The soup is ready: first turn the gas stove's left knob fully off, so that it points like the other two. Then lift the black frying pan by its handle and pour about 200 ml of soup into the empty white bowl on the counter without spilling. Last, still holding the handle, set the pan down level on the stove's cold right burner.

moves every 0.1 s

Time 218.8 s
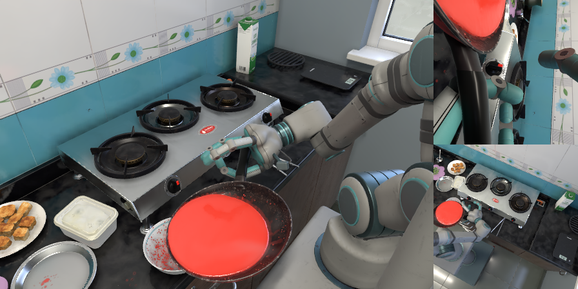C537 R499636407411531467456423546066t500513652i550529679m450529679e579541352

hold
hold
hold
hold
hold
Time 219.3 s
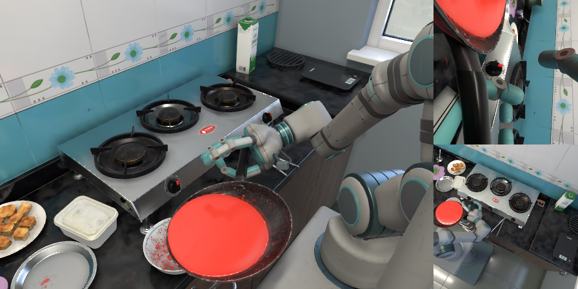C537 R499636407411531467456423546066t500514651i550529679m450529679e579541352

R500498500
R500498501493500498500
hold
R500498501
R500498501493501498500
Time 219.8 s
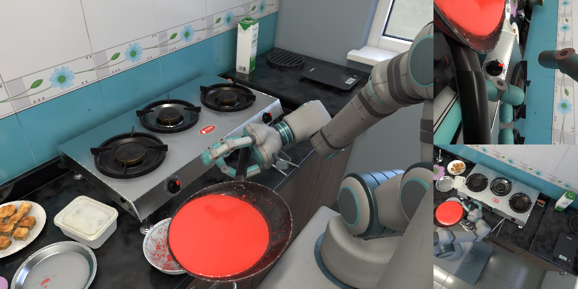C537 R499636408411532467455424546067t500514651i550529679m450529679e579541352

hold
hold
R500498500
hold
hold
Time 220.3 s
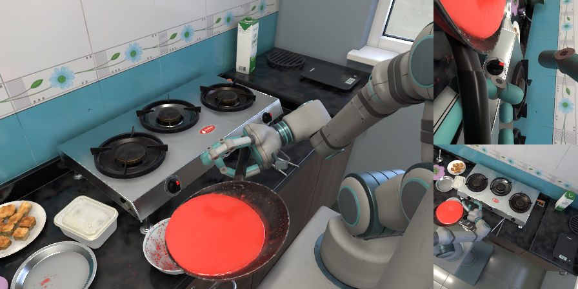C537 R499636408411533468455424547066t500513652i550529679m450529679e579541352

hold
hold
hold
hold
hold
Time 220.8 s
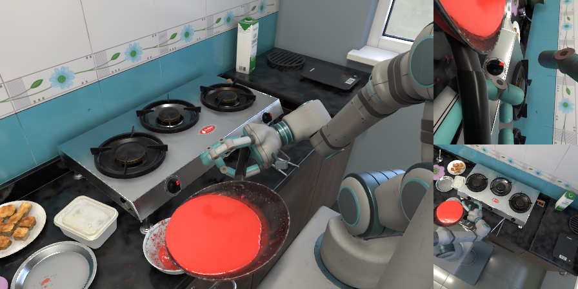C537 R499636408411533468455424547067t500514651i550529679m450529679e579541352

hold
hold
hold
hold
hold
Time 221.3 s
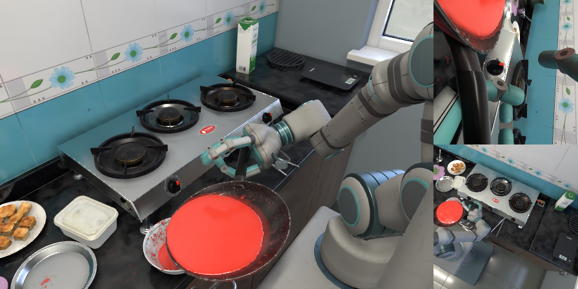C537 R499636408411533468455424547067t500514651i550529679m450529679e579541352

hold
hold
hold
hold
hold
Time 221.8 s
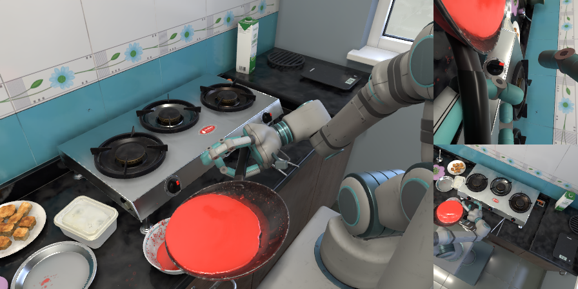C537 R499636408411533468455424547066t500513651i550529679m450529679e579541352

hold
hold
hold
hold
hold
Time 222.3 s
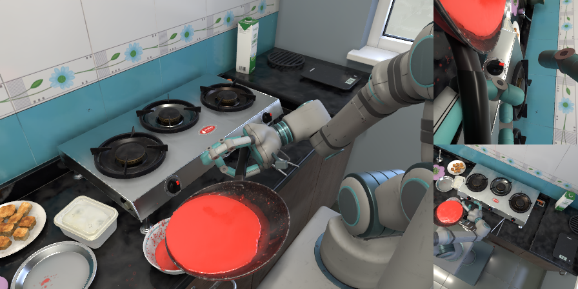C537 R499636408411533467455424547067t500514651i550529679m450529679e579541352

R500498501494500499500
hold
hold
R501497499
hold
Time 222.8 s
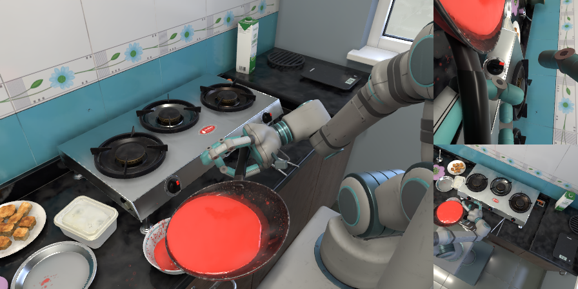C537 R499636408411533468455424547066t500514651i550529679m450529679e579541352

hold
hold
hold
R501498499
R501498499493500498500
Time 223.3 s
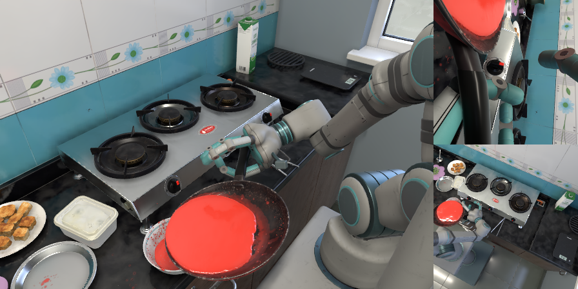C537 R499636408411533468455424547066t500514651i550529679m450529679e579541351

R501498499
R501498499
R501498498
hold
hold
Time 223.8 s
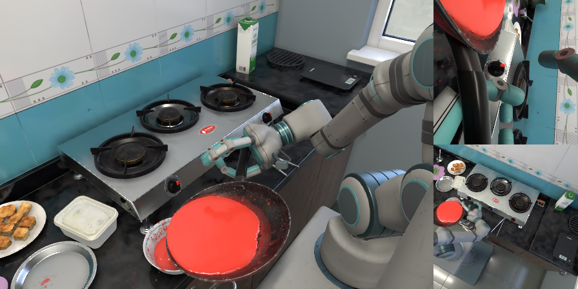C537 R499636407412534467454425547067t500514651i550529679m450529679e579541351

R501498500
hold
hold
hold
hold
